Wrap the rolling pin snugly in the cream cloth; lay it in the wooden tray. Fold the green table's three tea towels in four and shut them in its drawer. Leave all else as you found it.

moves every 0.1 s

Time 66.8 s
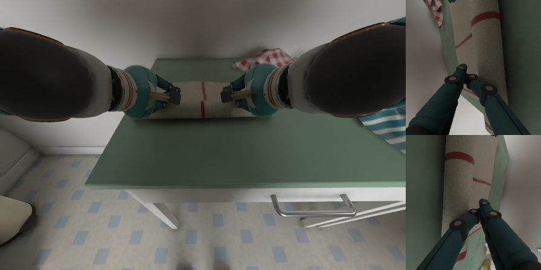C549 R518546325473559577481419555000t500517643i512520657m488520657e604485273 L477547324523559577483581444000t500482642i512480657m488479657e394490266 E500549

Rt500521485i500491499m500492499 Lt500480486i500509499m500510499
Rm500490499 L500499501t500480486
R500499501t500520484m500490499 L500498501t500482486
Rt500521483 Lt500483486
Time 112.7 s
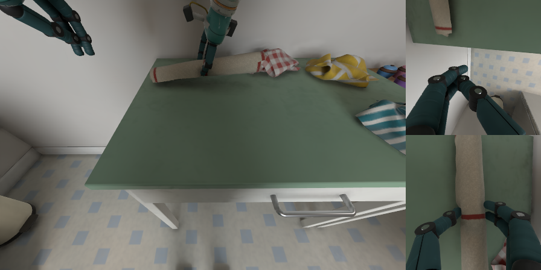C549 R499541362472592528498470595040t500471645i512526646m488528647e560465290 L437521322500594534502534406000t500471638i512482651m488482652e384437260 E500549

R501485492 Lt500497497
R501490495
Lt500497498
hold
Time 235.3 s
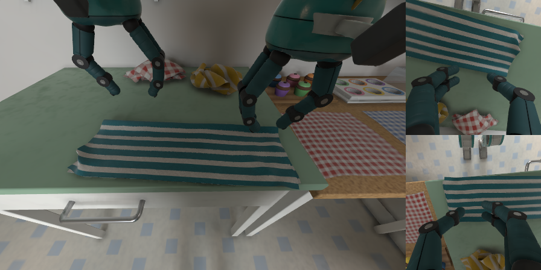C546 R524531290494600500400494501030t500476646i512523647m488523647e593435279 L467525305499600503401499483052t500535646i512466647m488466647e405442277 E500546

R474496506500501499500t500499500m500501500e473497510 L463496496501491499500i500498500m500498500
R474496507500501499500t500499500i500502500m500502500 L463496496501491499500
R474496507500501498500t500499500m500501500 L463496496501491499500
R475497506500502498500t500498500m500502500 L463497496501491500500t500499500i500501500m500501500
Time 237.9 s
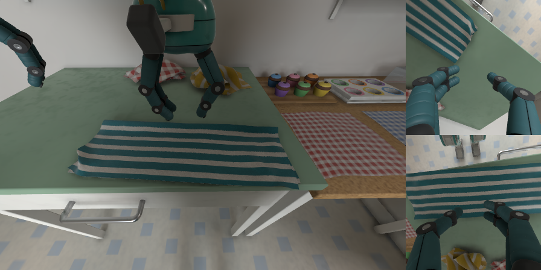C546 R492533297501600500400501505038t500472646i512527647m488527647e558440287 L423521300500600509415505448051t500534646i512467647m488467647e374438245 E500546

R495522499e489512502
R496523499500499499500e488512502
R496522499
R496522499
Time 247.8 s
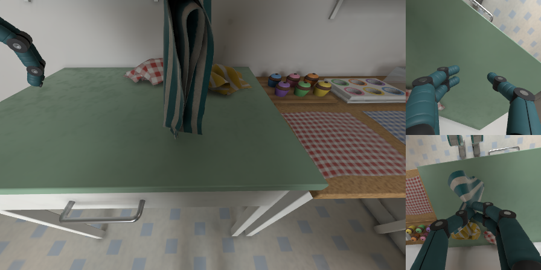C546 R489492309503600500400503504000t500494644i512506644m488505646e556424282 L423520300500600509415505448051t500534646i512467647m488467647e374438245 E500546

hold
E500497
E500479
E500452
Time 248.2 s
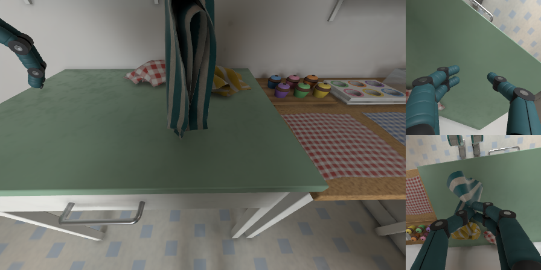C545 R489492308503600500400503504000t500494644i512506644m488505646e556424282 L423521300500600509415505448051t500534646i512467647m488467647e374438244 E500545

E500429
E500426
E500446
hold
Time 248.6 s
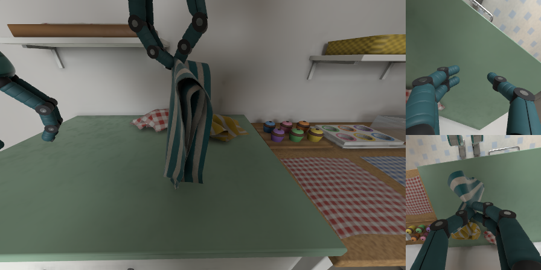C528 R489499305503600500400503505000t500494644i512506644m488505646e556431279 L423527297500600509415505448051t500534646i512467647m488467647e374445242 E500528

hold
hold
hold
hold
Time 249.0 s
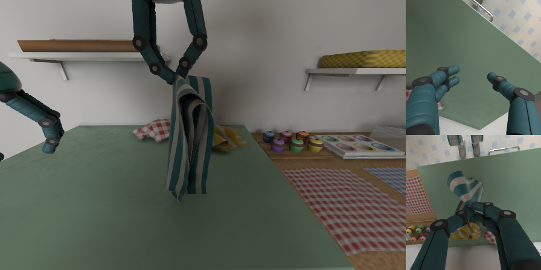C526 R489500305503600500400503505000t500494644i512506644m488505646e556432278 L423528297500600509415505448051t500534646i512467647m488467647e374446242 E500526

hold
hold
hold
hold
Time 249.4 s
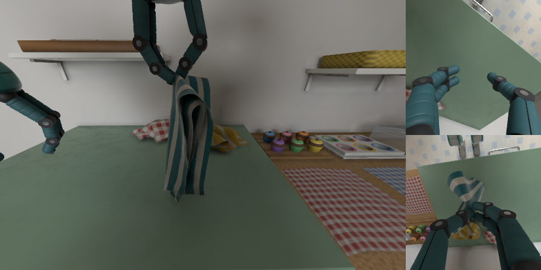C526 R489500305503600500400503505000t500494644i512506644m488505646e556432278 L423528297500600509415505448051t500534646i512467647m488467647e374446242 E500526

hold
hold
hold
hold
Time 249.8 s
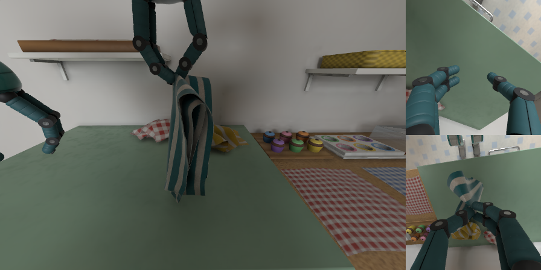C526 R489500305503600500400503505000t500494644i512506644m488505646e556432278 L423528297500600509415505448051t500534646i512467647m488467647e374446242 E500526

hold
hold
hold
hold
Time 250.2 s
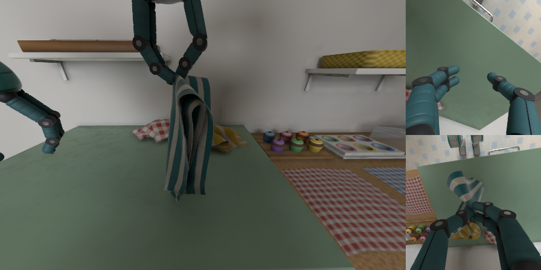C526 R489500305503600500400503505000t500494644i512506644m488505646e556432278 L423528297500600509415505448051t500534646i512467647m488467647e374446242 E500526

hold
B498502500
B489506500
B477512500
B465518501
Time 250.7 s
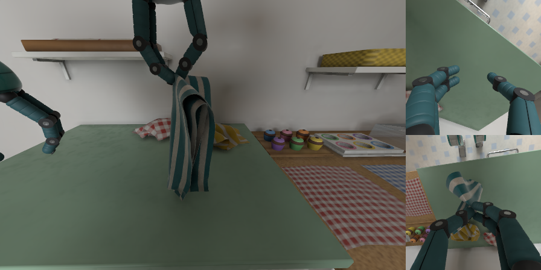C526 R489500305503600499400503505000t500494644i512506644m488505646e556431277 L423528297500600508415504448051t500534646i512467647m488467647e373445240 E500526

B455523501
B449526501
B447527501
B449527501
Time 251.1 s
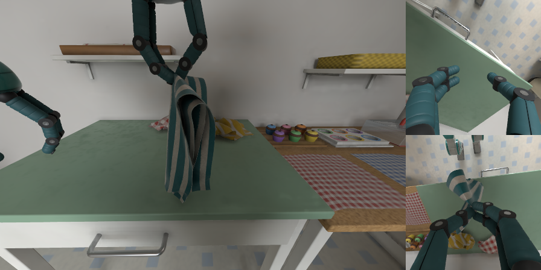C526 R489500305503600500400503505000t500494644i512506644m488505646e557432279 L423528297500600509415505448051t500534646i512467647m488467647e374446242 E500526

B453525501
B461520501
B471514500
R502501503500500501500 B483508500
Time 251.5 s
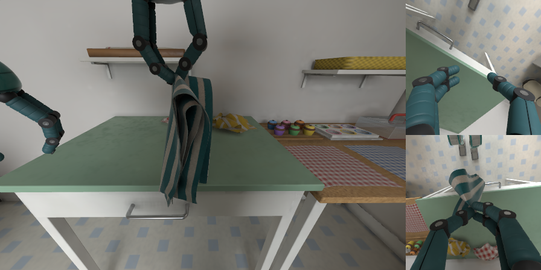C526 R489500305504600501400504505000t500494644i512506644m488505646e557432279 L423528297500600509415505448051t500534646i512467647m488467647e374446242 E500526

hold
hold
hold
hold
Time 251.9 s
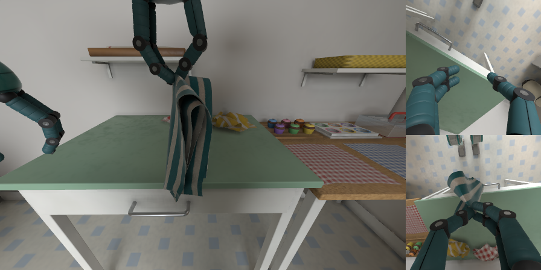C526 R489500305503600500400503505000t500494644i512506644m488505646e557432278 L423528297500600509415505448051t500534646i512467647m488467647e374446241 E500526

hold
hold
hold
hold
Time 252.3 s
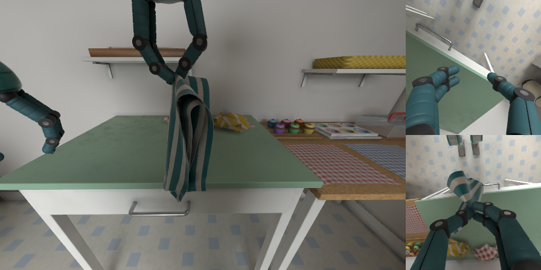C526 R489500305503600500400503505000t500494644i512506644m488505646e557432278 L423528297500600509415505448051t500534646i512467647m488467647e374446242 E500526

hold
hold
E501501
E507516
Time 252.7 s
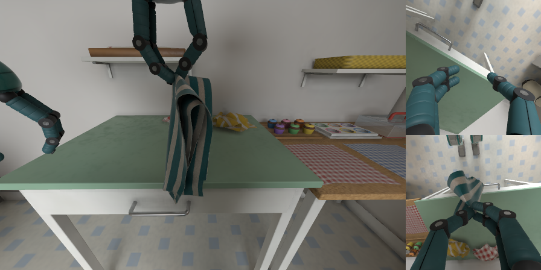C526 R489500305503600500400503505000t500494644i512506644m488505646e557432278 L423528297500600509415505448051t500534646i512467647m488467647e374446242 E500526

E516543
E526570
E531582
E527572
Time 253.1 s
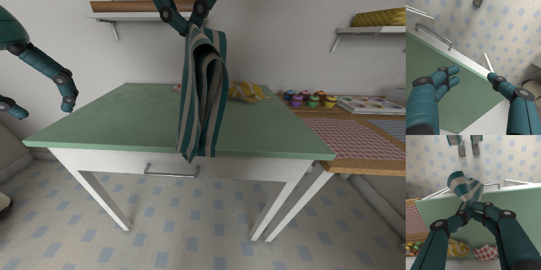C540 R496494308503600500401503514000t500494644i512506644m488505646e561426275 L429523306501600509410505456051t500534646i512467647m488467647e376440255 E505540

hold
hold
hold
hold
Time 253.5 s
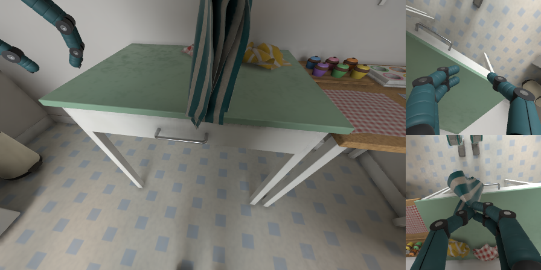C548 R501491310503600500402503519000t500494644i512506644m488505646e564423274 L434519312501600509408505461051t500534646i512467647m488467647e377437264 E508548

hold
hold
hold
hold
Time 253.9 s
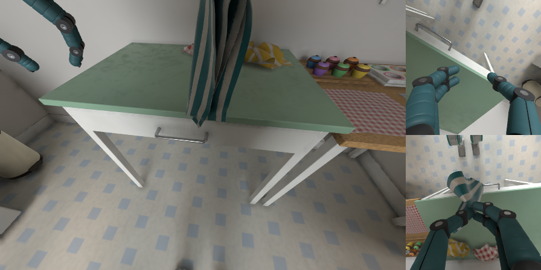C549 R501491310503600500402503519000t500494644i512506644m488505646e564423274 L434519312501600509408505461051t500534646i512467647m488467647e377437264 E509549

hold
hold
hold
hold
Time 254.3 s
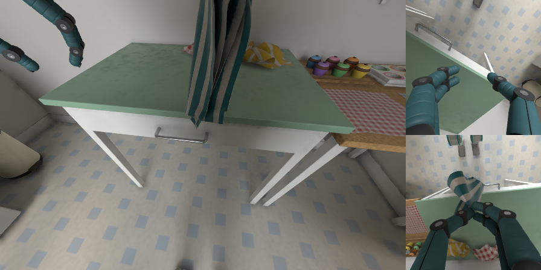C549 R501491310503600500402503519000t500494644i512506644m488505646e564423274 L434519312501600509408505461051t500534646i512467647m488467647e377437264 E509549

hold
hold
hold
hold
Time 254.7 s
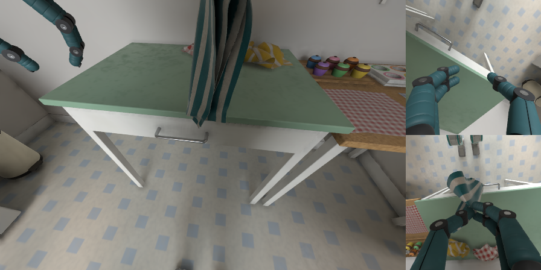C549 R501491310503600500402503519000t500494644i512506644m488505646e564423274 L434519312501600509408505461051t500534646i512467647m488467647e377437264 E509549

hold
hold
hold
hold
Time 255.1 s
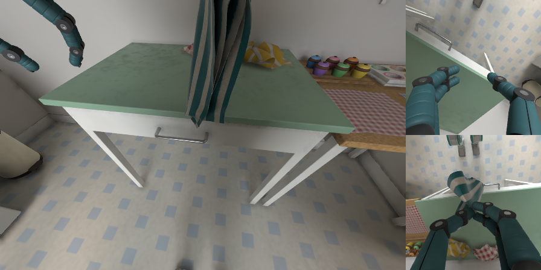C549 R501491310503600500402503519000t500494644i512506644m488505646e564423274 L434519312501600509408505461051t500534646i512467647m488467647e377437264 E509549

hold
hold
hold
R508497497 L505506498502495496500t500499500m500501500
R516496494 L510513496505490492500i500501500
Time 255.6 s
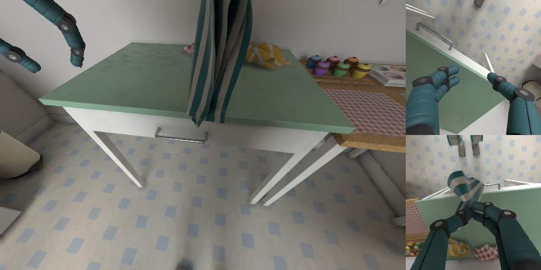C549 R502490310503600500402503519000t500494644i512506644m488505646e566422273 L435520312503599510409507458050t500534646i512467647m488467647e377437264 E509549

R519496492 L511516495506488490500t500496499i500503499m500503499
R519497492 L511517495505488490500t500499500i500501500m500501500
R519497493 L512517496505488490500t500496500i500503500m500503500
R519497494 L512517496505488490500t500500501i500500501m500500501
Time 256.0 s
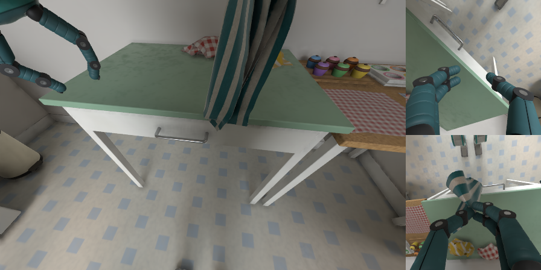C549 R511489307503600500402502519000t500494644i512506644m488505646e574421271 L440528310514597520421523444046t500532645i512469646m488469646e375441262 E509549

R519497493e517494492 L512517495506488490500m500501500
R519497493 L511517495506488490500t500501500i500501500
R519497493 L512517495505488490500i500501500
R519497493 L512517495505488490500t500499500m500501500
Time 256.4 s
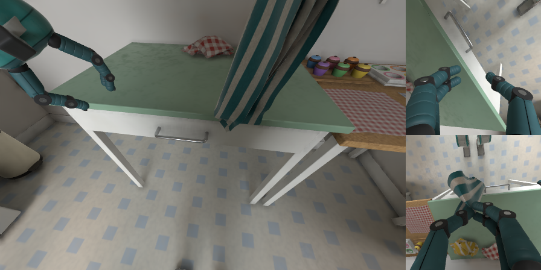C549 R519487304502600500402502519000t500494644i512506644m488505646e582419267 L445535309523592532437539433045t500532646i512470647m488470646e373446262 E509549

R519498493 L512517495505488490500t500499500i500501500
R519498493 L512517495505487490500
R519497493 L513517495505487490500t500499500i500501500m500501500
R519498493 L512517496505488490500e500525502
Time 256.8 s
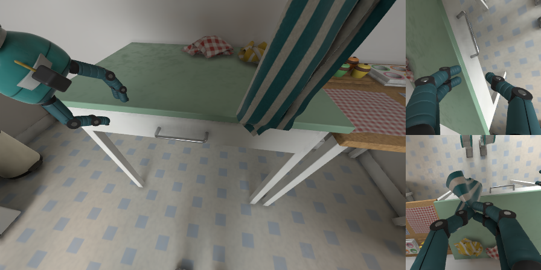C549 R527486301503600500402502519000t500494644i512506644m488505646e590418263 L451542307529585543457552426044t500531646i512470647m488470646e372455263 E509549

R520499493 L511518497504492491500e501524502
R521500493 L510520500503495492500e502524502
R522502493 L509522501502496493500
R522500494 L509520502502496493500
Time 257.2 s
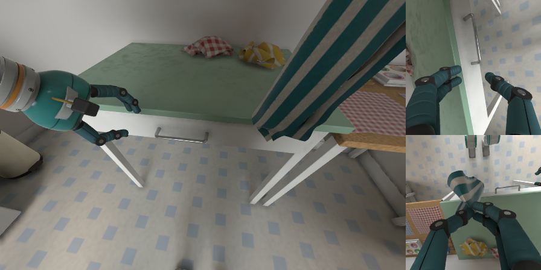C549 R537487298503600500402502519000t500494644i512506644m488505646e598419258 L455551307534579550471560425043t500530646i512471647m488471646e373466264 E509549

R522501494e516499486 L509520501502497493500
R521501493 L509520501502497494500
R521500493 L509521501502496494500
R522502493 L509521501502496494500
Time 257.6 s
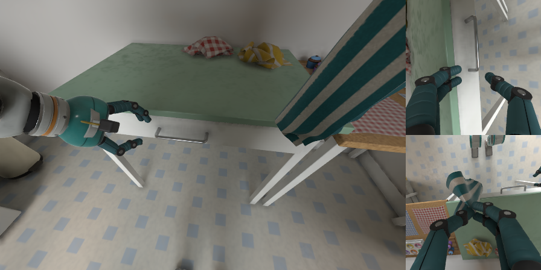C549 R546487295502600500402502519000t500494644i512506644m488505646e606419252 L460560308539574555482564426043t500530646i512471647m488471646e375479263 E509549

R522502493 L509520501502497493500
R520501494 L509519500501497494500e504524495
R512500496 L505512500501498496500e504514498
Le501505499
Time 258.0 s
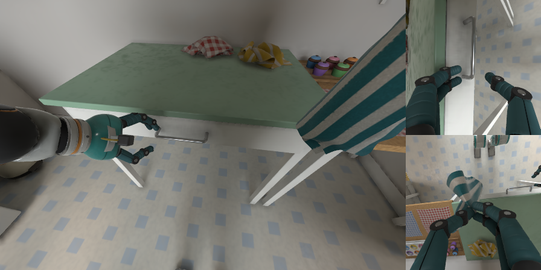C549 R554488293502600500402502519000t500494644i512506644m488505646e612421247 L463568308542570558490567426043t500530646i512471647m488471646e376488261 E509549

hold
hold
hold
hold
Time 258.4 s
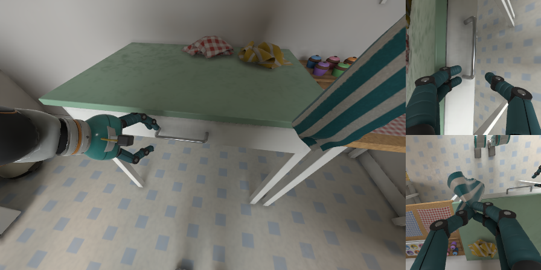C549 R554487293503600500402503519000t500494644i512506644m488505646e612421247 L463567308542569558490567427043t500530646i512471647m488471646e376488261 E509549

R501500501 L501500499
L502500499
hold
hold
